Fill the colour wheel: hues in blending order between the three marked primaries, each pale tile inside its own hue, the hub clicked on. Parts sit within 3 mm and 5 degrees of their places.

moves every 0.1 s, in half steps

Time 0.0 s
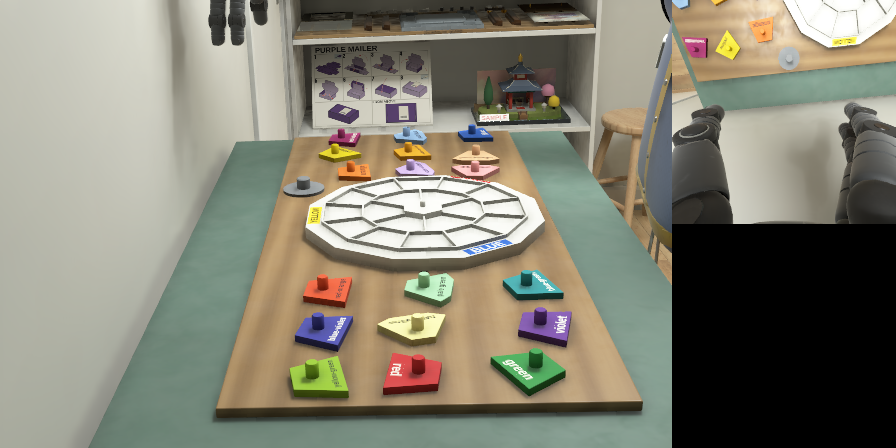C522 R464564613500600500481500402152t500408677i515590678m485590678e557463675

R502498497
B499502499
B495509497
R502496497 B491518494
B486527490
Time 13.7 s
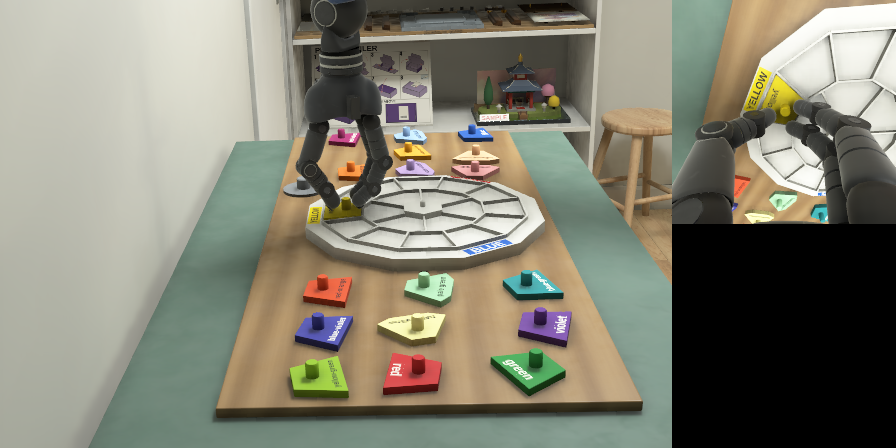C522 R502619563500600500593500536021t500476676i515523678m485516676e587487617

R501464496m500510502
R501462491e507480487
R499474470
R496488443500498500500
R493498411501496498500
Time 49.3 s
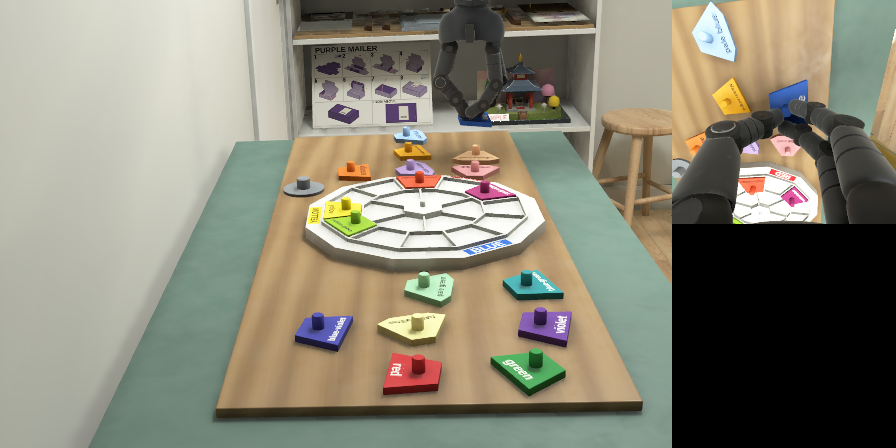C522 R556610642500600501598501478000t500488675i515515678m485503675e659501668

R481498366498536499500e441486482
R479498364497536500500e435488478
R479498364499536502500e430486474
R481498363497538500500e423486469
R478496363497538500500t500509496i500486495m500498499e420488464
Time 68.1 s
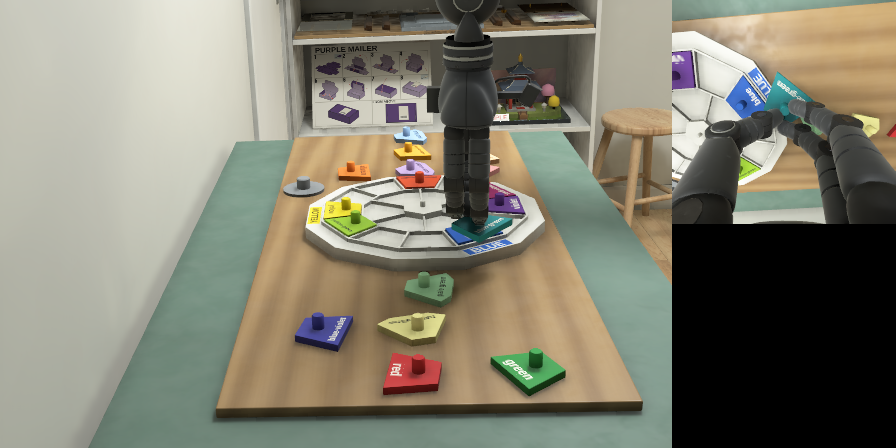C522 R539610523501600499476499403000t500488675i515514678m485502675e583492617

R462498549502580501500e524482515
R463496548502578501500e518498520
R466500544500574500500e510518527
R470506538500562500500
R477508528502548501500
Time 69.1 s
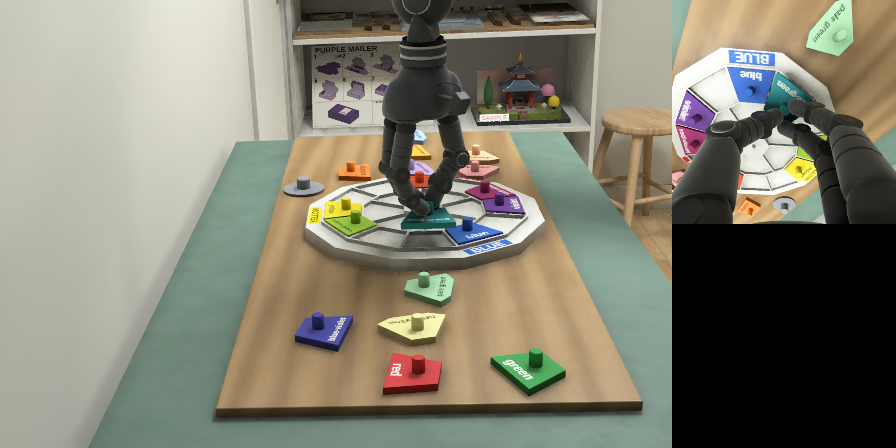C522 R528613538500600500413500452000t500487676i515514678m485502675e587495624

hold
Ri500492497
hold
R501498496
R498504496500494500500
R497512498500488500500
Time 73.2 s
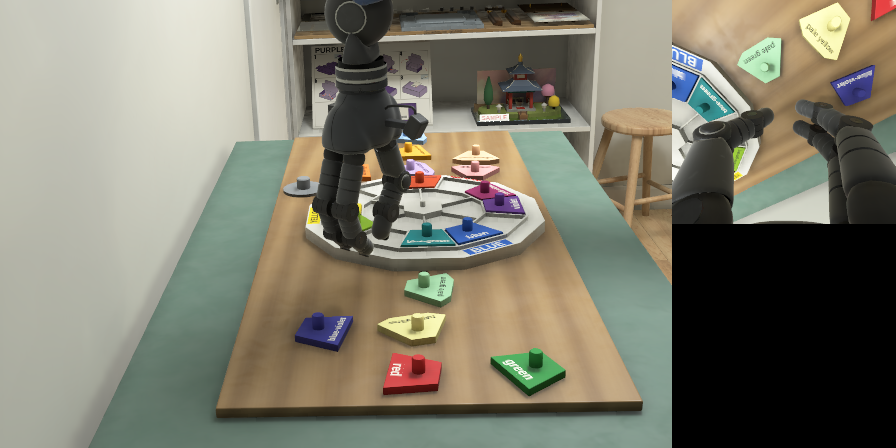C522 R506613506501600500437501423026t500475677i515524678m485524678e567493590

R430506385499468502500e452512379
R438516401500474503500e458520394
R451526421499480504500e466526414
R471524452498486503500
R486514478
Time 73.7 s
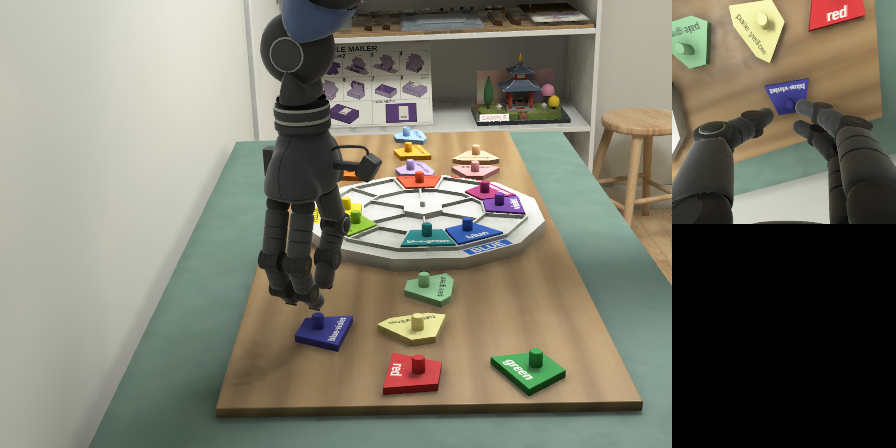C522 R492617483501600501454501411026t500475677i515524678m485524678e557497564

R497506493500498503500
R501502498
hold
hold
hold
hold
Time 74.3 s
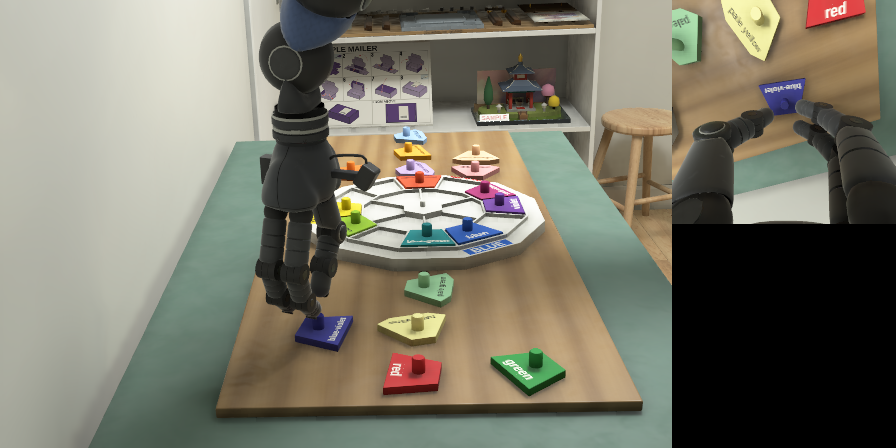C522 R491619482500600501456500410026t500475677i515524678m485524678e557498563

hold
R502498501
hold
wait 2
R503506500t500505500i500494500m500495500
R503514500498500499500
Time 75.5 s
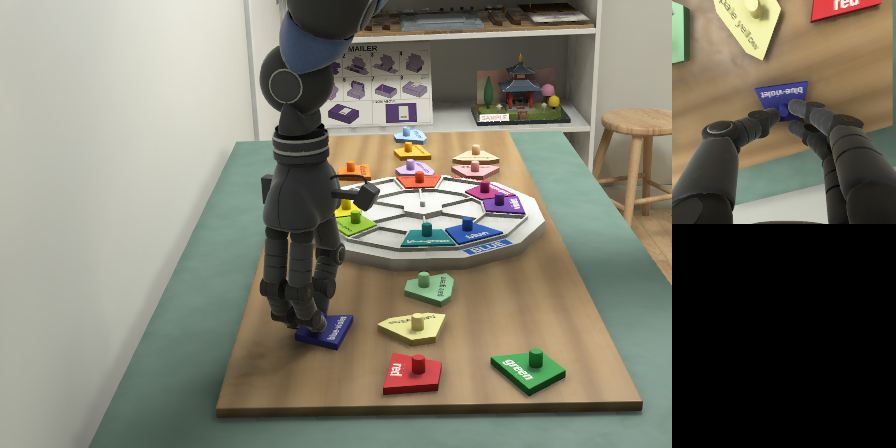C522 R491625482500600500456500410009t500483677i515514679m485515678e555502564

Rt500500499i500497500m500495500
Rt500499500i500499499m500495500
Rm500495500
Rt500503499i500497499m500499499
R503502500t500508497i500493498m500497498
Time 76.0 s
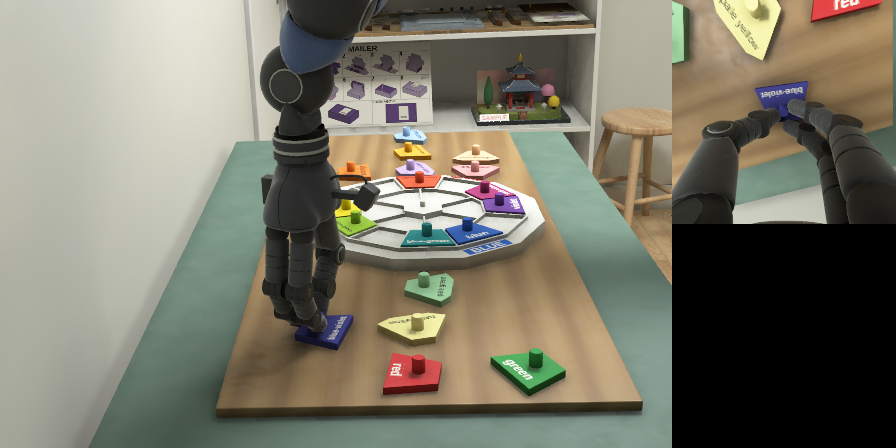C522 R491625482500600500456500410005t500484676i515514678m485509678e555502564

Rt500513495i500489496m500493496
Rt500513495i500488496m500492497
hold
R501500498i500487496m500497499
R501498498i500487495
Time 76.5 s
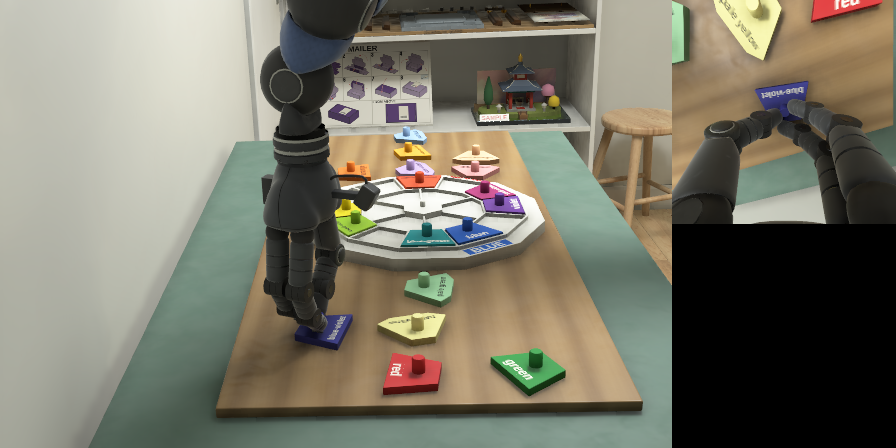C522 R491625482500600499456500410000t500487676i515513678m485502675e555502564

R501496498
R503486500
R503470500
R506446502e516468502
R515428511500502500500e523456512
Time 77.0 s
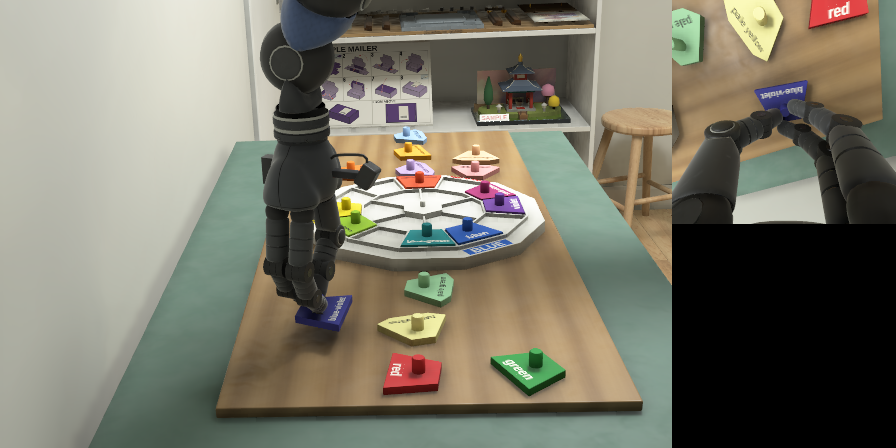C522 R492617483500600500456500410000t500487676i515513678m485502675e557498565

R534438535500506500500e528462543
R556462560500508500500e531474574
R572484584500512500500e536486600
R583492597500514500500e541492614
R591498603501516498500e548496618
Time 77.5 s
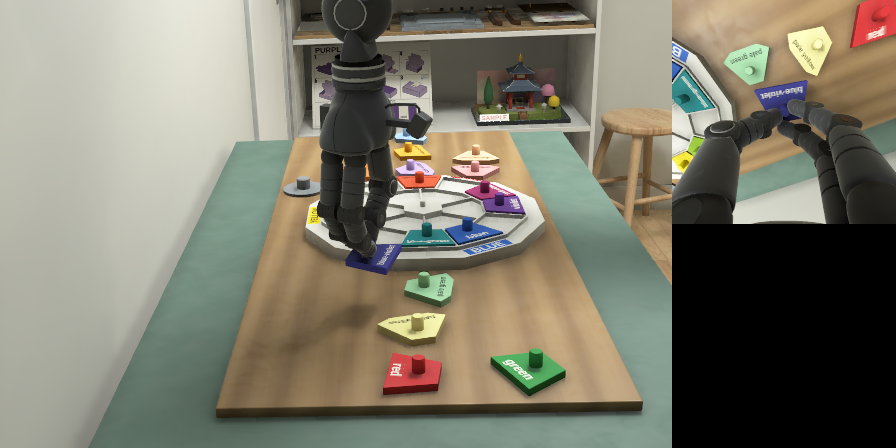C522 R506610500499600500448499414000t500487676i515513678m485502675e567490586

R591498600501516498500e553498612
R590500597500516497500e560500612
R590498597500516497500e563502607
R589498599502516497500e568504603
R591500600502514497500e575504601
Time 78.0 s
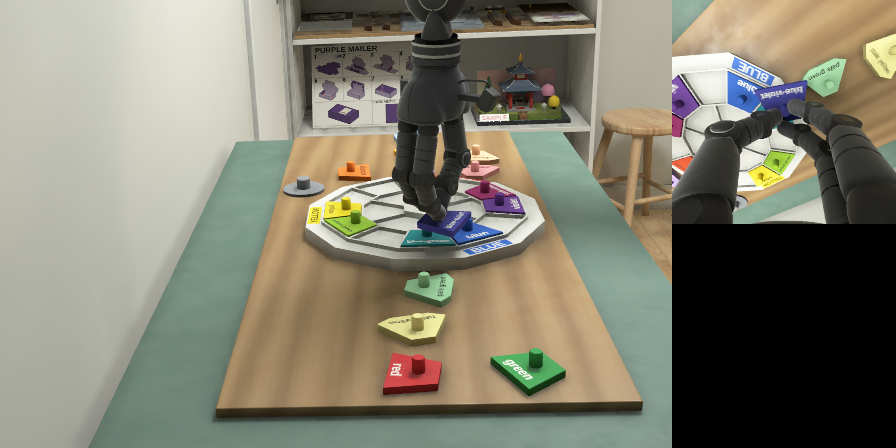C522 R533610529499600500435499424000t500487676i515513678m485502675e584490616

R589500596501514498500e580506597
R582498591501514498500e581508590
R572504579501512496500e571512576
R556510560501510496500e554514559
R533510536
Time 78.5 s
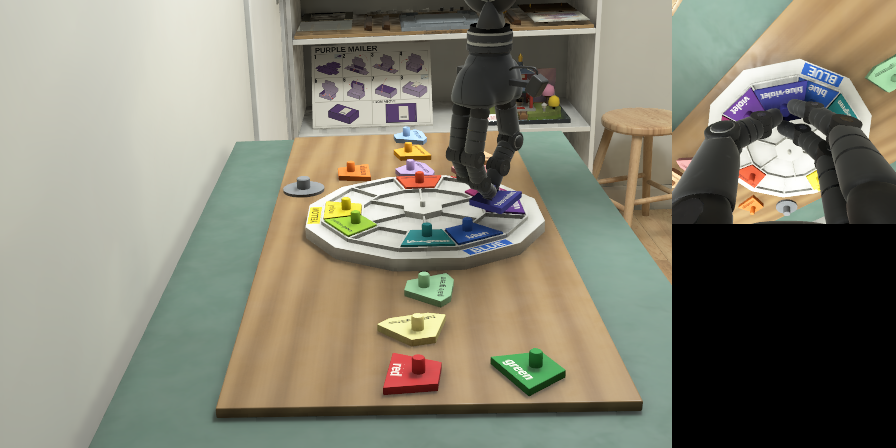C522 R551612550499600499427499431000t500487676i515513678m485502675e604491638

R516506516501504498500
R506502502
R503502500
hold
hold
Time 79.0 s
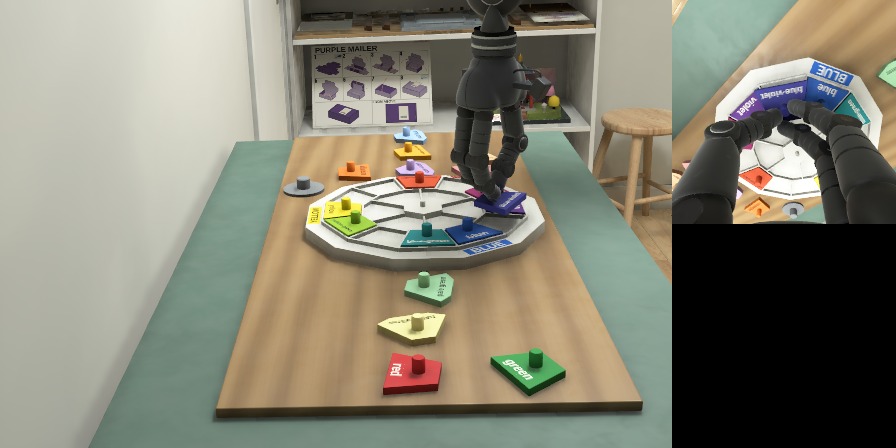C522 R552613552500600499427500432000t500487676i515513678m485502675e606493640

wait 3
R501498496
Ri500486495
R501498496
hold
hold
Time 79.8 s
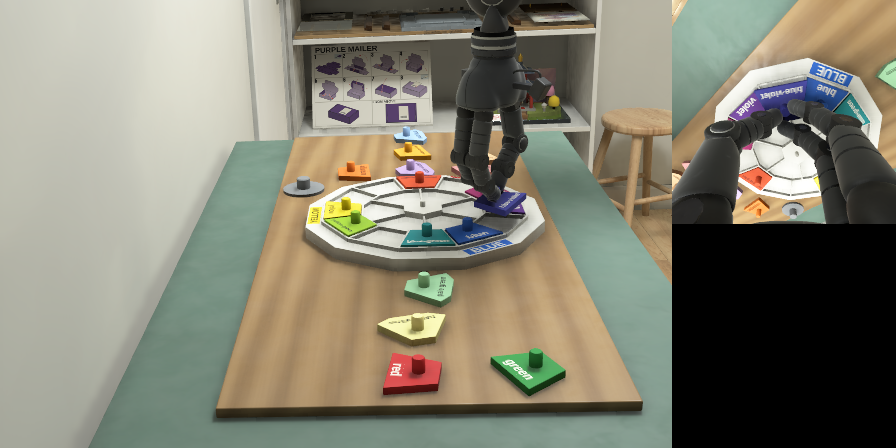C522 R552613551500600499427500432000t500487676i515514679m485502675e605493640

R499504494502498501500
R499510492502496501500
R499514492500496500500
R501512496
R501508498
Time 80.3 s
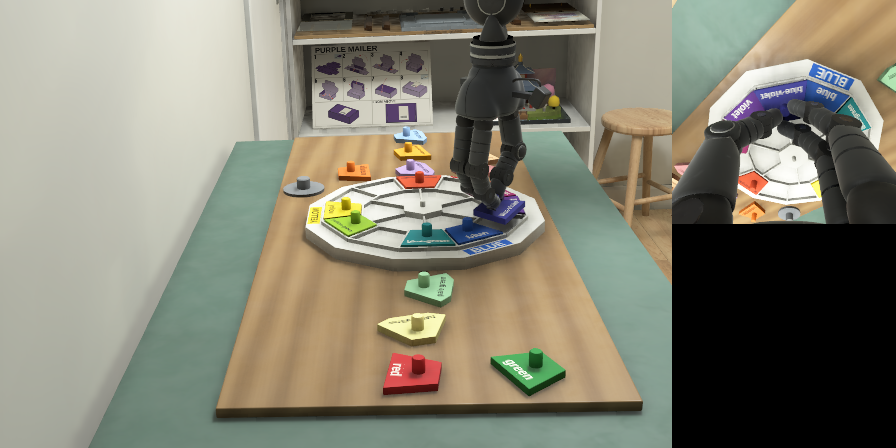C522 R552616550500600500428500430000t500487676i515514679m485502675e603494639

R501504498
hold
hold
hold
R501502498500502500500i500485494
R501506498
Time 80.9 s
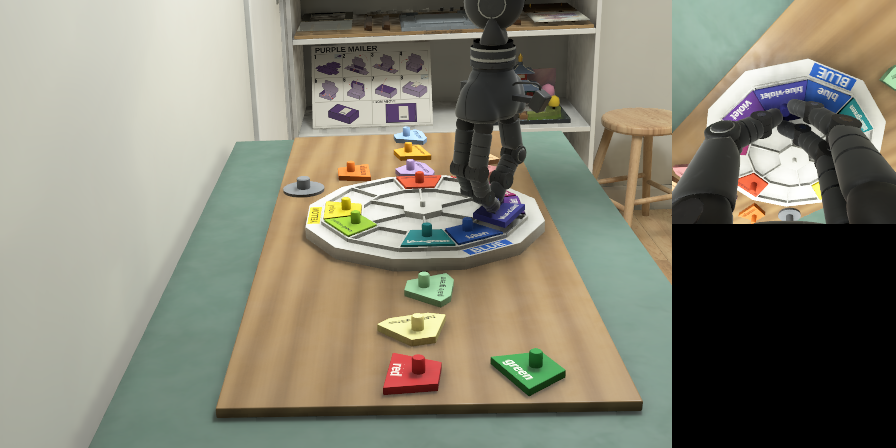C522 R552617550500600499428500431000t500487676i515514679m485502675e603495639

R501512498
R501514498
R501512498
R501508498
hold
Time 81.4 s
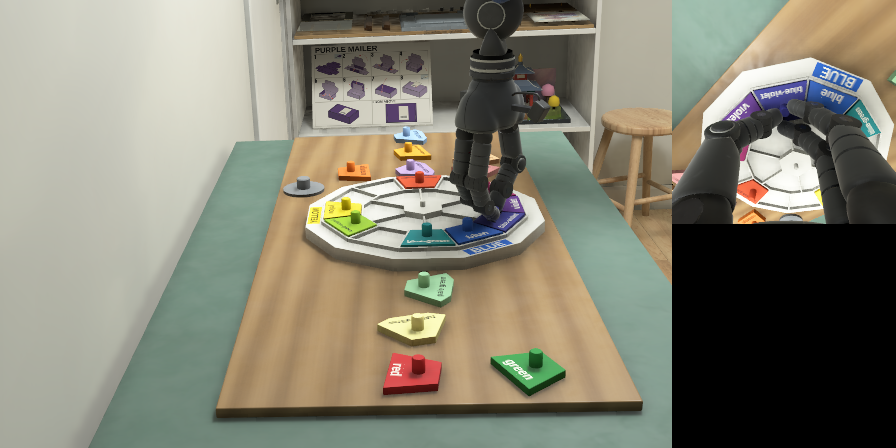C522 R552621551500600499428499431000t500487676i515513678m485502675e601498640

hold
Rt500508497i500489496
R500498497t500503499i500496499
Rt500499500i500501500m500501500
R502496497t500498500i500502500m500503500
R502494497t500497500i500504500m500504501
R501492498t500496500i500504500m500505501e504492498
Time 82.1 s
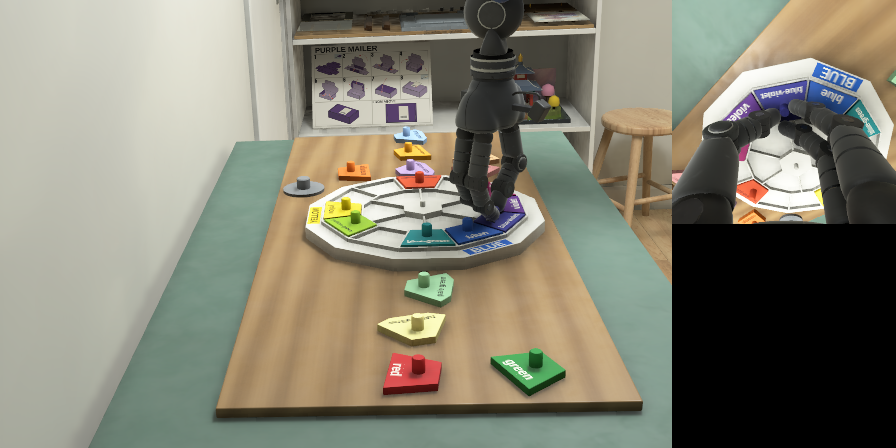C522 R552620551500600499428499431003t500484676i515516679m485504675e602497640

R500482497t500489500i500510500m500516502
R501472496t500492500i500507499m500517502
R502468494m500515502
R501466486i500502500
R499478457m500504501
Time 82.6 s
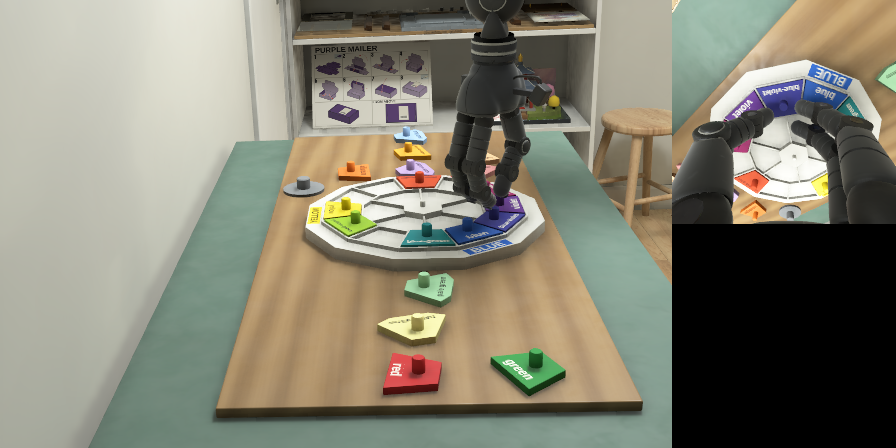C522 R552614550500600499428499431025t500475676i515523678m485522677e603493639

R496490423501498498500e451488448
R495500390501496498500e429488424
R494498368500496500500e419488407
R496498362500496500500e419492400
R496498362500496500500e423496395
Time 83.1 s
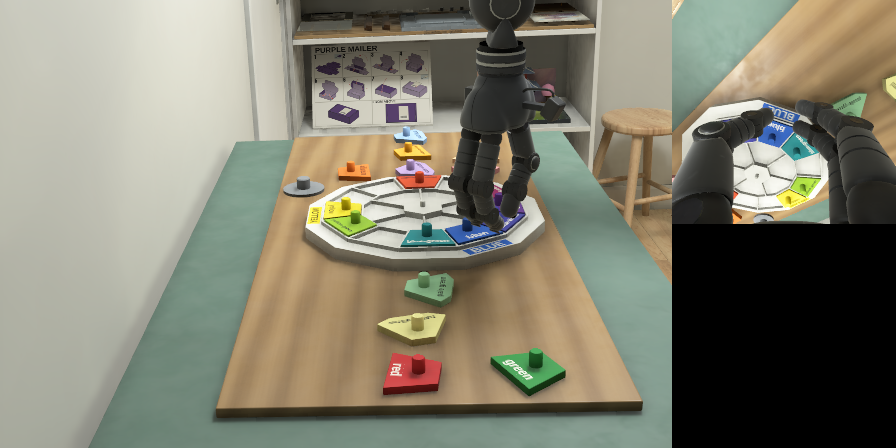C522 R550613521501600500429501429026t500475676i515524678m485523678e585489616

R497498360499496502500e428500391
R496498359499496502500e433502388
R496500359497496500500e440506385
R494500358497496500500e446506383
R496502362500496500500e452508379
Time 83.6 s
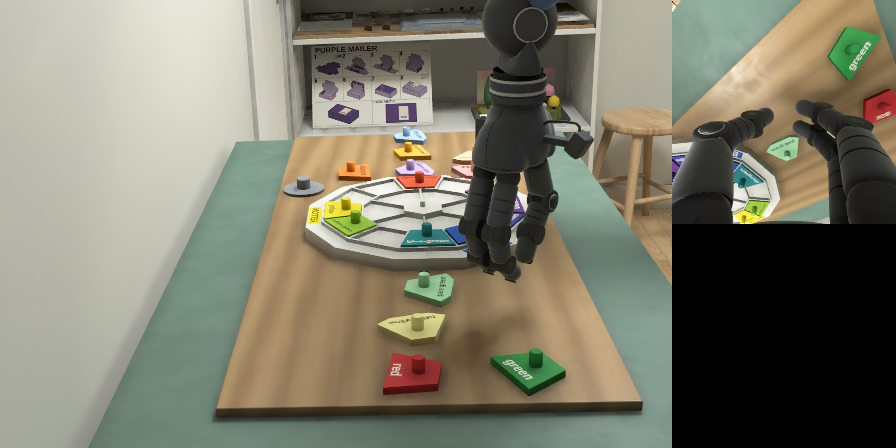C522 R549613484500600501432501427026t500475676i515524678m485523678e567488583

R497506367500496500500e458512384
R497516387497496500500e465520401
R496524413e472524426
R499522447
R500514473499498502500
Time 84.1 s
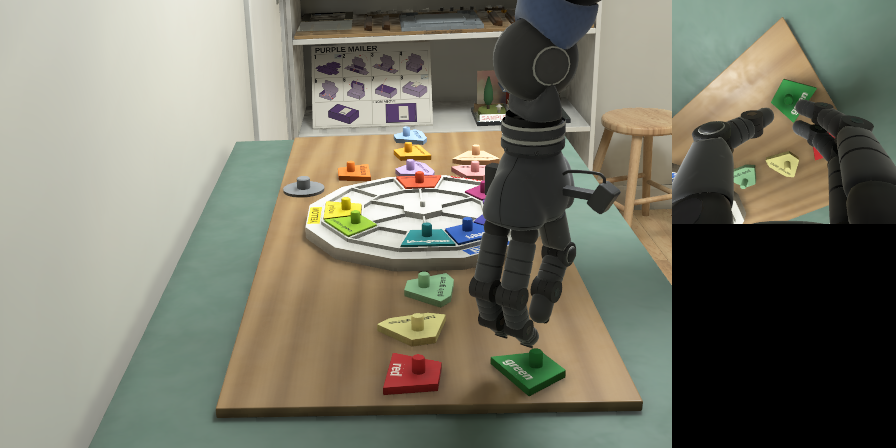C522 R548618458501600501434501425026t500475676i515524678m485523678e559492558

R501506491
R501502498
R502500501
hold
hold
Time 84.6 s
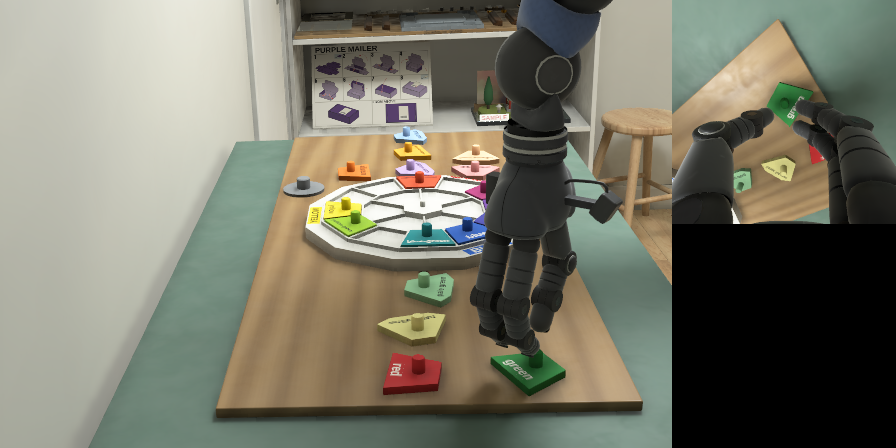C522 R548619457500600500435501424026t500475676i515524678m485523678e558492557

hold
hold
hold
R502498501
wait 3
R504506498t500504500i500495500m500496500
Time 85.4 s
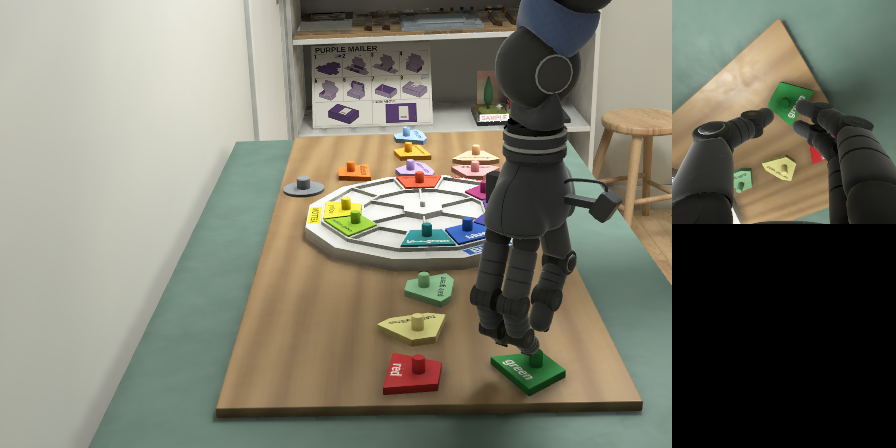C522 R548619457500600500435500424026t500475676i515524678m485523678e559492557

R506514499
R506522499t500504500i500495500m500496500
R503526500499500502500t500504500i500494500m500496500
R501522498t500504500i500495500m500496500
R501512498t500504500i500494500m500496500
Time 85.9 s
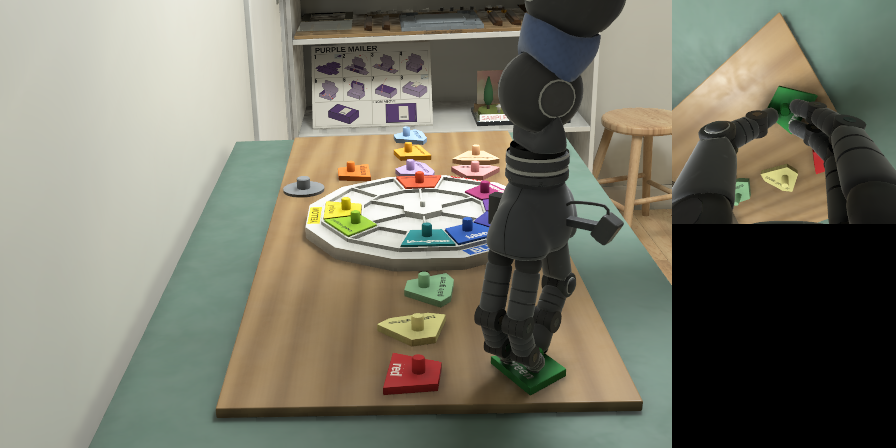C522 R548625457500600500435500424013t500482676i515516678m485517678e557496557

R501504498t500504500i500494499m500496500
Rt500504500i500495500m500496500
Rt500504500i500499500m500496500
Rt500501500m500496500
Rt500499500m500495500
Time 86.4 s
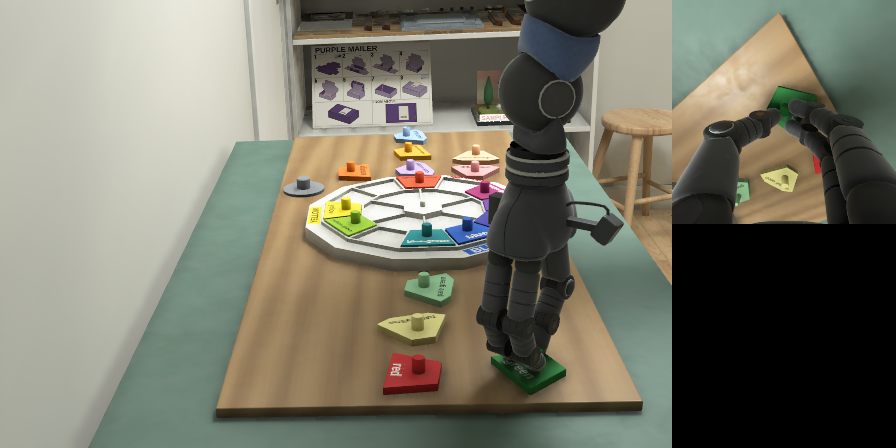C522 R548625457500600500434500424006t500485677i515515678m485512678e556496557

hold
Rt500500501m500499500
Rt500505499i500496499m500498499
Rt500510496i500492497m500495497
R501502498t500513494i500488495m500492496
R501500498
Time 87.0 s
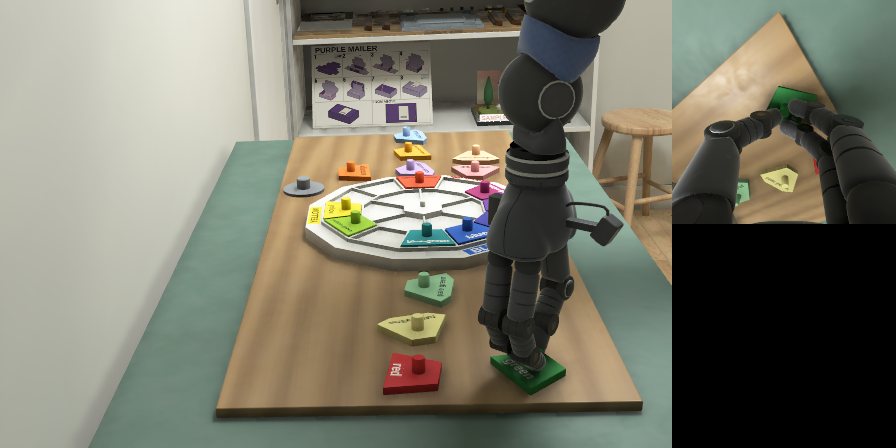C522 R548625457500600500434500424000t500487676i515514678m485504675e556497557

R503496500i500488496
R503486500
R501472498
R500448503e519466511
R495430514500498500500e528454523
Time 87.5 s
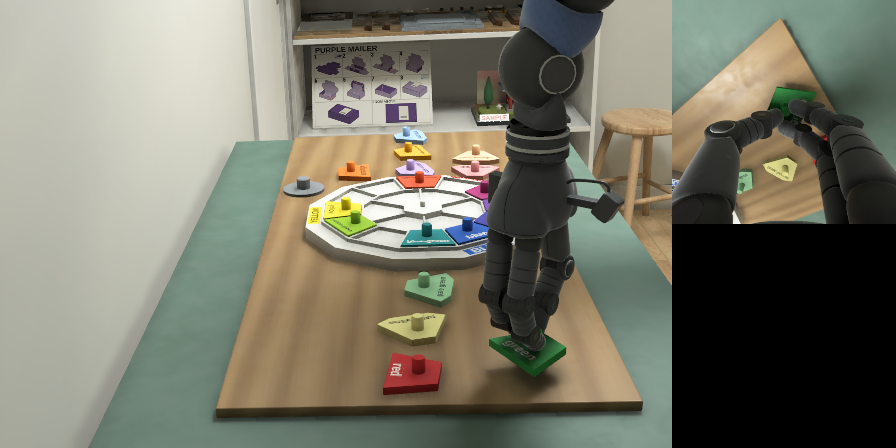C522 R548617458500600500435500424000t500488675i515515678m485502674e559493559

R484440540500492500500
R471464571501486498500
R458484600501480498500
R451492615500478500500e533490595
R450496621500478500500e537492596
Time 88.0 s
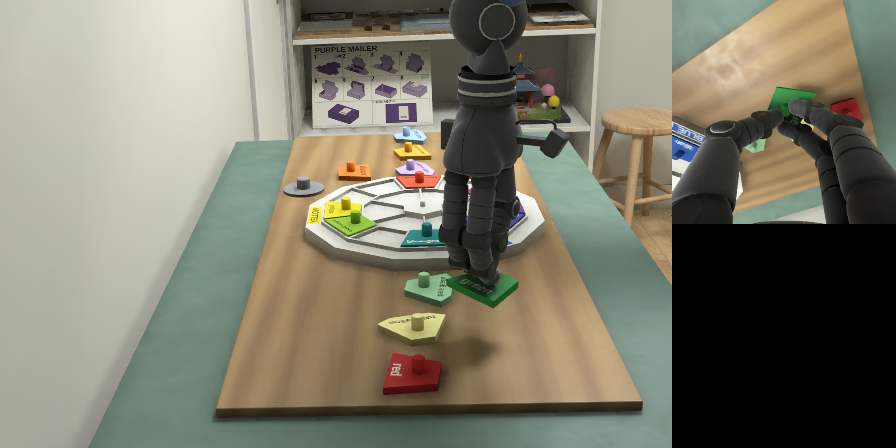C522 R538610482500600499447499415000t500488675i515515678m485502674e566486578

R454496619502476501500e536494590
R451498620502476501500e536498583
R449498619502476501500e538498577
R449498619503478500500t500509497i500487495e537500571
R449496619503478500500e535500565
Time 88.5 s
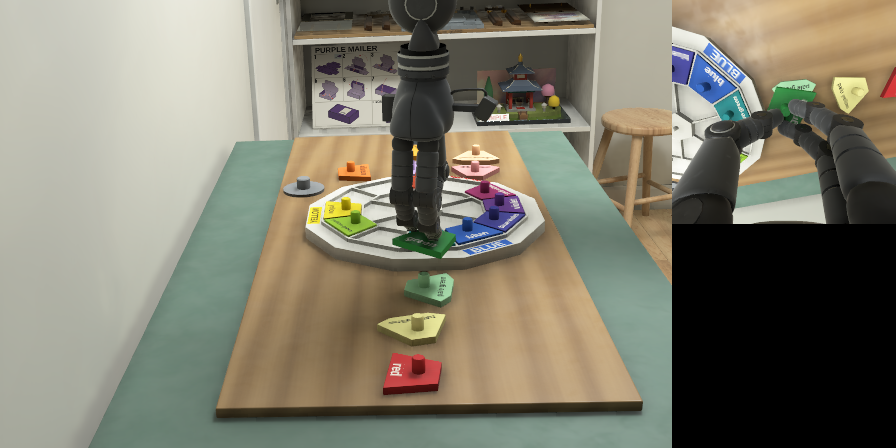C522 R524610515500600499467500406000t500488675i515515678m485502674e577485600

R450498617502476501500e534500559
R453500609502478501500e533500551
R461504592502482501500t500510496i500486495m500498500
R471506568502486501500
R482506539
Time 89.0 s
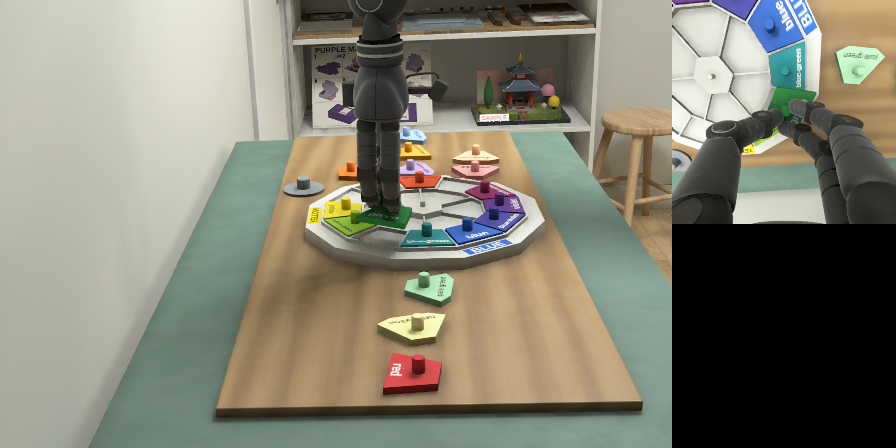C522 R514612539500600499484499401000t500488676i515515679m485502675e585486613

R490504520503496502500i500485494m500497499
R496502505
R501500498
R502500497
hold
hold
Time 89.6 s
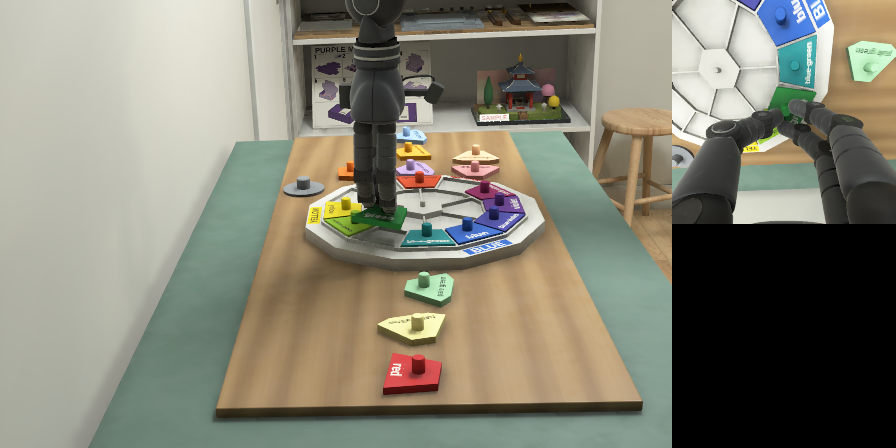C522 R513613541499600500485500401000t500488676i515515679m485502675e585486614

hold
hold
hold
R501496496
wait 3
R500506497500506500500
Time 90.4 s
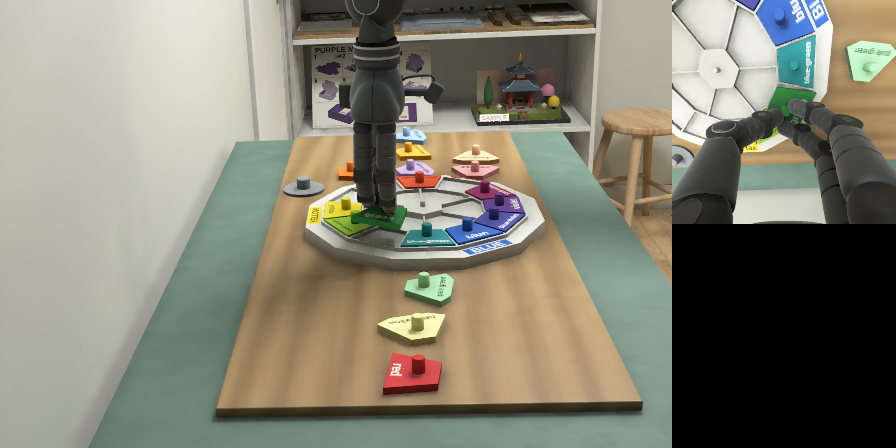C522 R513613541499600500484500401000t500488676i515515679m485502675e585486614

R498512496500512500500
R500516497500510500500
R500516497500506500500
R501512498
R501504498
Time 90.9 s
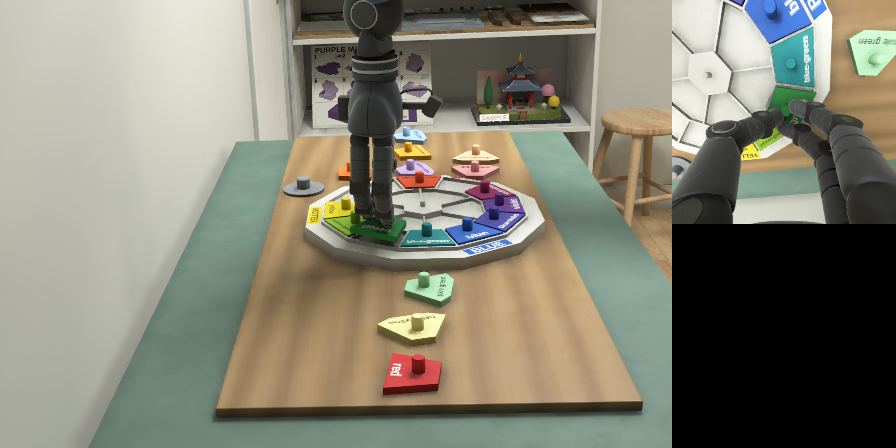C522 R513617541500600500478500402000t500488676i515515679m485502675e583490615

R502500497
hold
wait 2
R500500500
R500504500500498500500
R501510498e495504496
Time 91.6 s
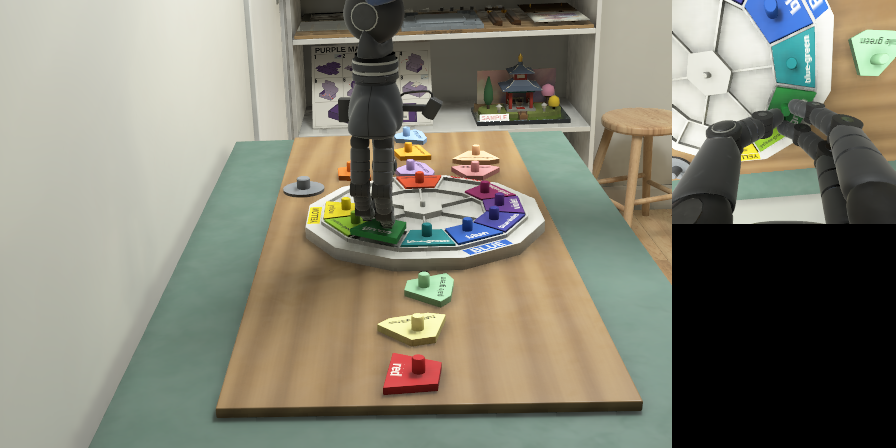C522 R513618541500600500478500402000t500488676i515515679m485502675e583490615

R501512498i500484493
R501510498
R501508498
hold
hold
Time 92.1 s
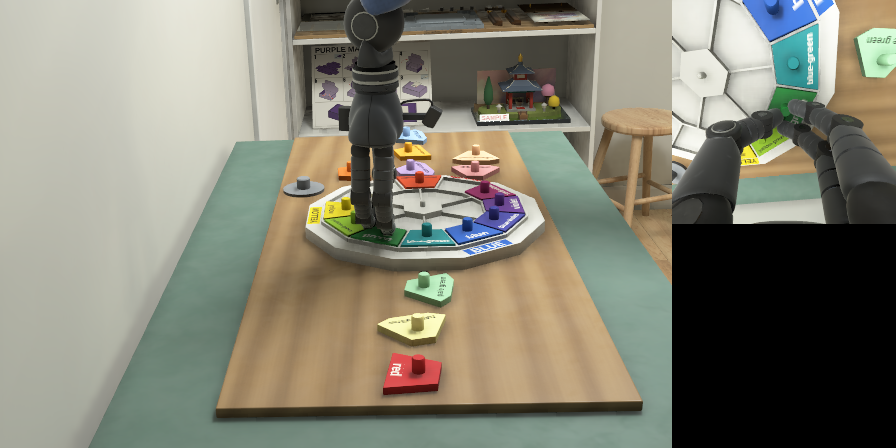C522 R513621541500600500479500402000t500488676i515514678m485501675e582491615

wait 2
Rt500508497i500489496m500499499
R501498496t500503499i500496499m500499500
R501496496t500499500i500501500m500501500
Rt500498500i500502500m500502500
R501494498t500497500i500503500m500504500
R501490498t500496499i500504499m500505500
R501482498t500489500i500511500m500517502
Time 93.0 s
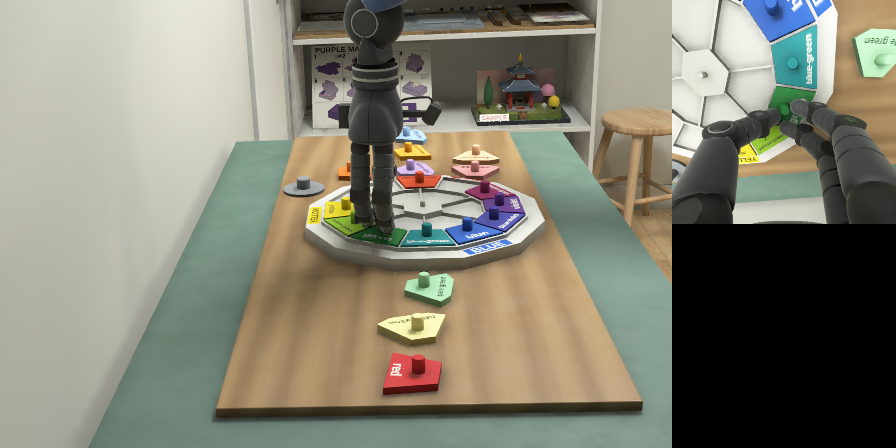C522 R513619541500600500479500402006t500483676i515518678m485506675e582490614

R502476497t500491500i500508500m500517503
R502468494i500504500m500515502
R501464488500498500500m500508502
R503474465501492498500m500504501
R505490435501484498500e477490456
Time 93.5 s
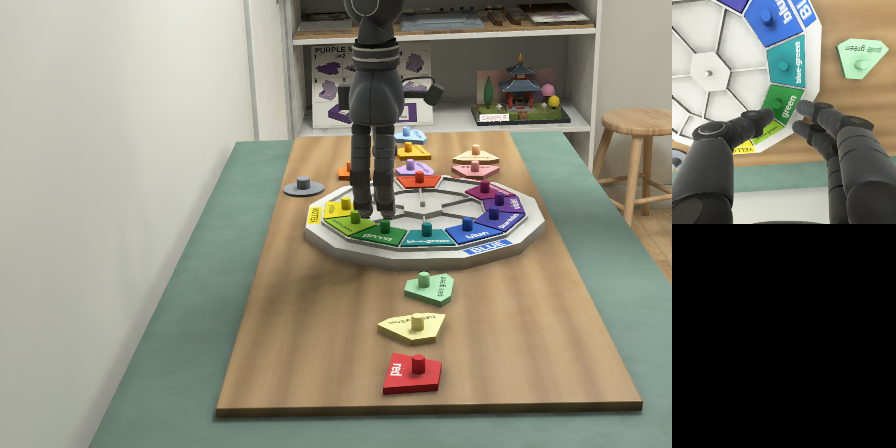C522 R513613536500600500483500401026t500475676i515524678m485523678e583487612

R505498400500474500500e464490434
R506498379500468500500m500501500e456492421
R509498368500466500500e454496410
R509498364500464500500e456498404
R509498368500464500500e460498405
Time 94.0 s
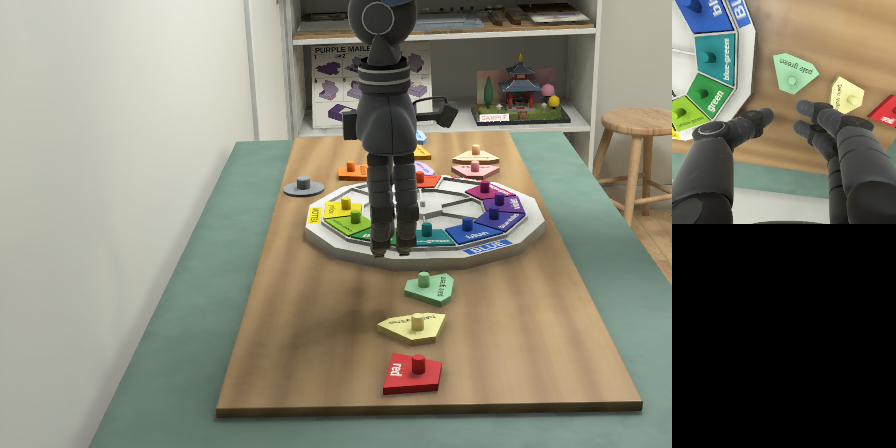C522 R515613504500600500513500401026t500475676i515524678m485524678e573484590

R510498367500464500500e462498402
R511500365500464500500e466500397
R509498364499464502500e470502395
R507502370497466500500e476504396
R507506377498468499500
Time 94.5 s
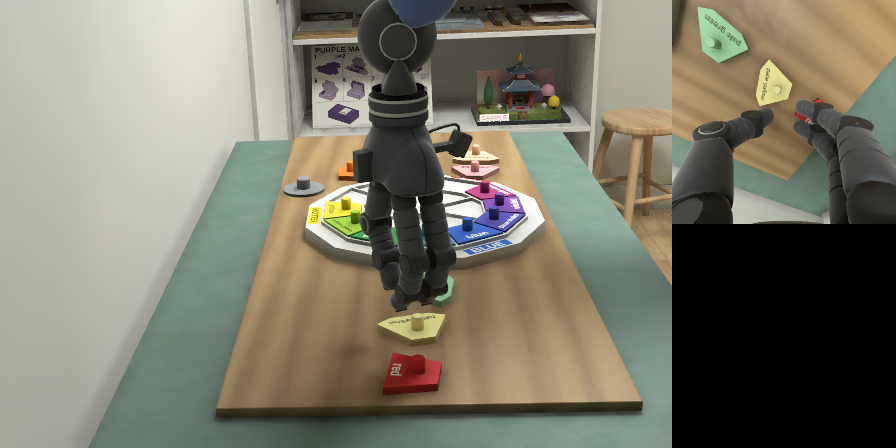C522 R517613469501600501544500410026t500475676i515524678m485524678e565483561

R508518397500474500500
R506524420499480502500
R504522454497486500500
R501512478
R502506494499498502500
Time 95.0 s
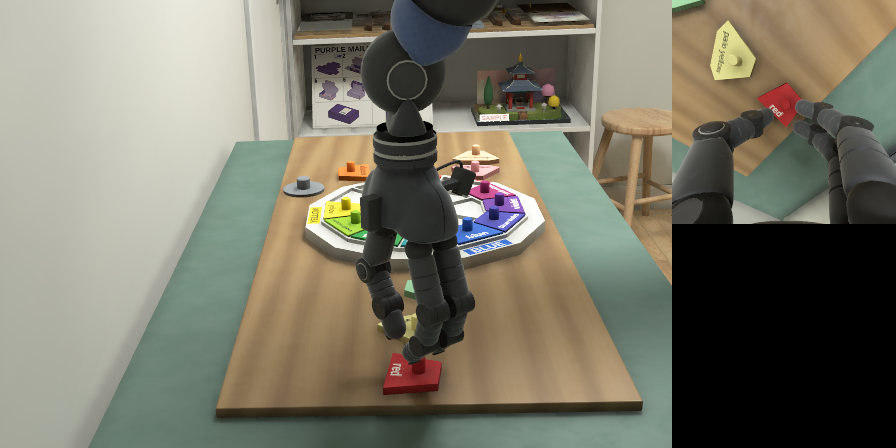C522 R517618454501600500556500417026t500475676i515524678m485524678e561487545

hold
hold
R503498500
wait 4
R502498501
R502498504
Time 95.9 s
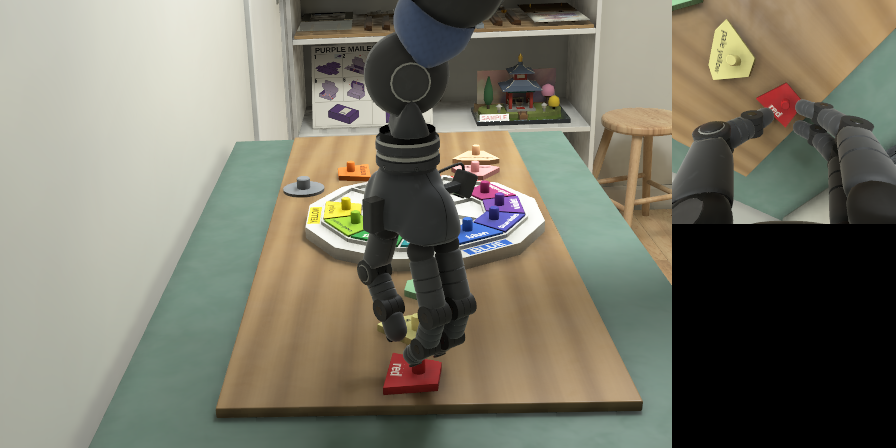C522 R517619454500600500556500417026t500475676i515524678m485524678e561487545

hold
hold
hold
R501506498t500504500i500496500m500496500
R501514498i500495500m500495500
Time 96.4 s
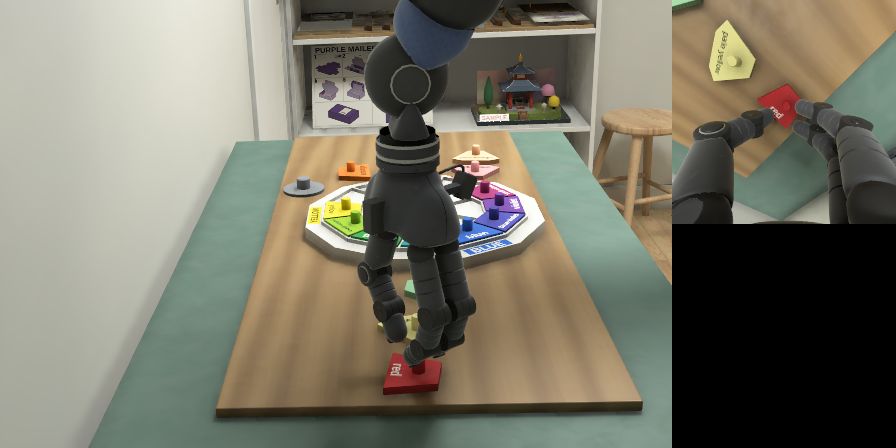C522 R517619454500600500556500417025t500476676i515524678m485523678e561487545

R501522498t500504500i500495500m500495500
R501526498t500504500i500495500m500495500e491516499
R503522500t500504500i500495500m500495500e493514500
R503514500t500504500i500495500m500495500e494510501
Rt500504500i500495500m500495500
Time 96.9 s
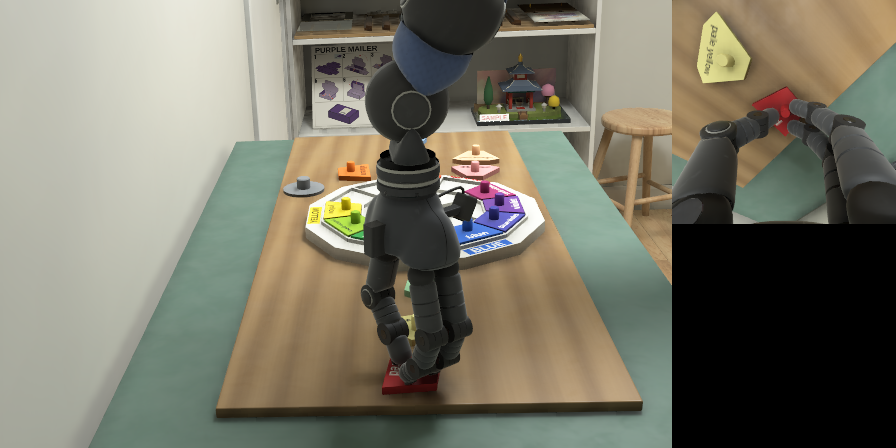C522 R518625454500600500556500417011t500482676i515516678m485515678e559490544

Rt500504500i500495500m500495500
R500502500t500504500i500501500m500495500
Rt500499500i500501500m500495500
Rt500500499i500499500m500498500
Rt500504498i500494498m500498498
Rt500510496i500491497m500495497
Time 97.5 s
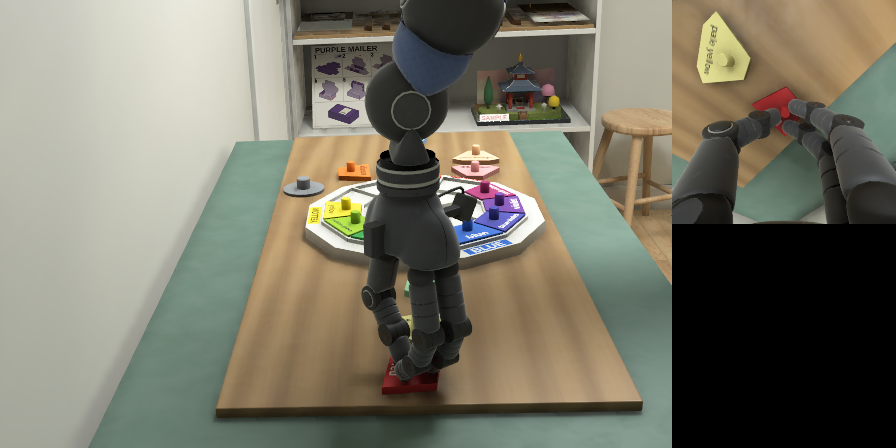C522 R518625454500600500556500417005t500485676i515515678m485509678e559490544

Rt500513495i500488496m500492496
R502500501499500502500
R503498500
hold
R501494498i500488496
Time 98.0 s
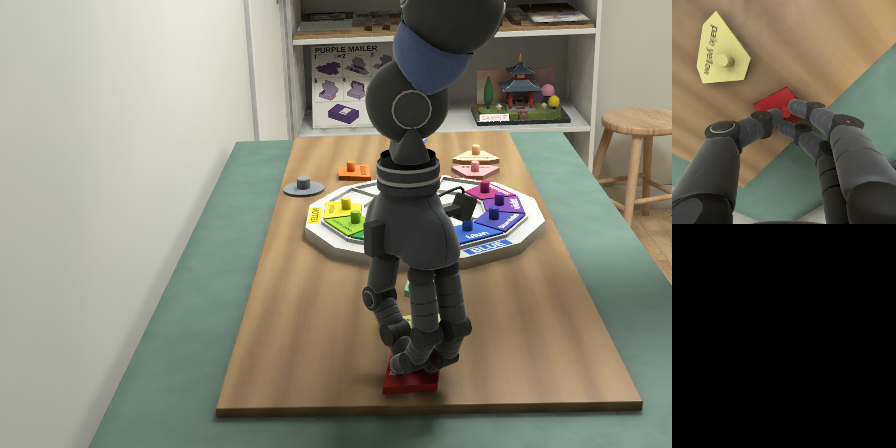C522 R517625454500600500556500417000t500488675i515515678m485502674e559490545

R501484498
R502470501
R504446505500502500500
R507430517500508500500
R511440550500522500500e524468552
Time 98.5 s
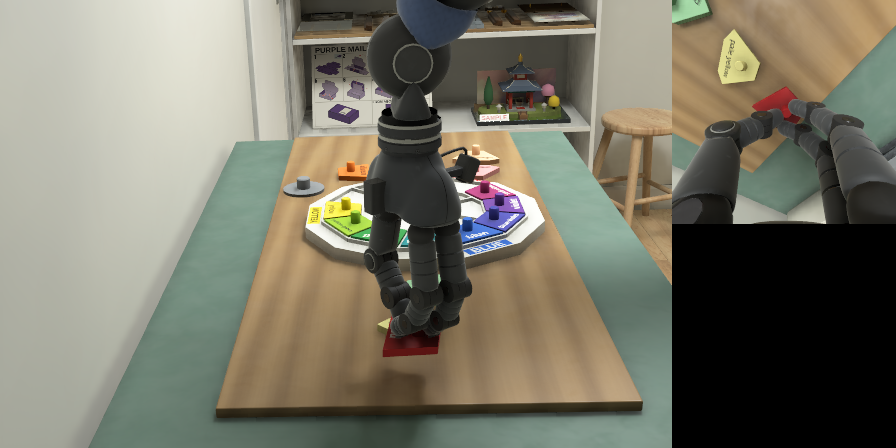C522 R518613457499600500552500415000t500488675i515515678m485502674e562485548

R517462586500536500500e521480584
R523484615501546498500e517498610
R525494629501554498500i500487495e519506627
R526500635501558498500e526512632
R529498634501558498500e534512631
